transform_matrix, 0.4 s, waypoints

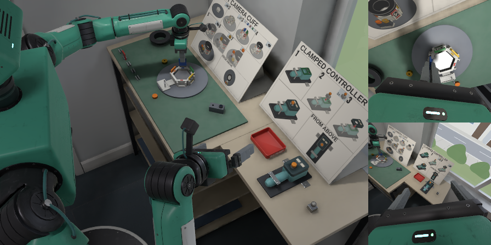R 498 -174 1315, 70 54 -48, 72 -56 42, 110. L 574 580 949, 1 0 -100, -30 -95 0, 4. Base. Camera 310 -667 2023, 13 64 -76, 97 -25 -4
right matrix: 0.040 0.715 0.697 0.498 0.633 -0.559 0.536 -0.174 0.773 0.420 -0.475 1.315; gripper: 0.110
left matrix: 0.953 -0.303 0.008 0.574 -0.303 -0.953 -0.001 0.580 0.008 -0.001 -1.000 0.949; gripper: 0.004
base: 0.000 0.000 0.000

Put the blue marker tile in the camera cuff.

right matrix: 0.040 0.715 0.697 0.498 0.632 -0.559 0.537 -0.174 0.774 0.419 -0.475 1.315
left matrix: 0.951 -0.308 0.002 0.572 -0.308 -0.951 0.002 0.580 0.002 -0.003 -1.000 0.938; gripper: 0.000
